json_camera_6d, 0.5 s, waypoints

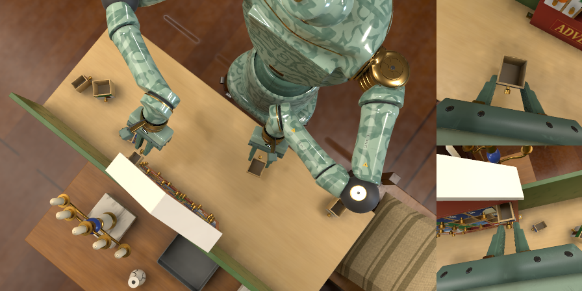R -206 6 1075, -34 53 78, -79 -61 7, 18. L 132 47 1248, -21 60 77, -92 -39 4, 47. Base. Camera 1335, 0 -10 -100
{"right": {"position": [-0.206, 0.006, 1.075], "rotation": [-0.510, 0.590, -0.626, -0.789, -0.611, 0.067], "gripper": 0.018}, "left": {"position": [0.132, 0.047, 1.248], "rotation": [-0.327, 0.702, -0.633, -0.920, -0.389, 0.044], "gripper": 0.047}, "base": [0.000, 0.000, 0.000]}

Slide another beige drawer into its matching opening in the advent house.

{"right": {"position": [-0.229, 0.035, 1.072], "rotation": [-0.510, 0.590, -0.626, -0.789, -0.611, 0.068], "gripper": 0.018}, "left": {"position": [0.132, 0.047, 1.248], "rotation": [-0.326, 0.701, -0.634, -0.920, -0.389, 0.043], "gripper": 0.037}, "base": [0.000, 0.000, 0.000]}
